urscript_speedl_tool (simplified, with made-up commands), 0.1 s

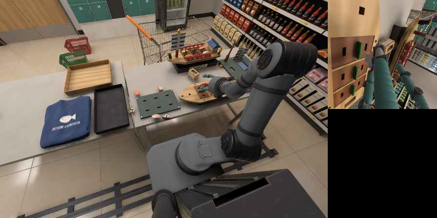R 282 597 587, -17 63 76, -91 -39 12, 70. Base. Camera 727, 0 85 53, 100 0 0

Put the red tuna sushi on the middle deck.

speedl(in_tool([-0.004, -0.220, 0.009, 0.11, -0.06, 0.08]), a=5)
rq_move(124)
set_base([0.000, 0.000, 0.00])
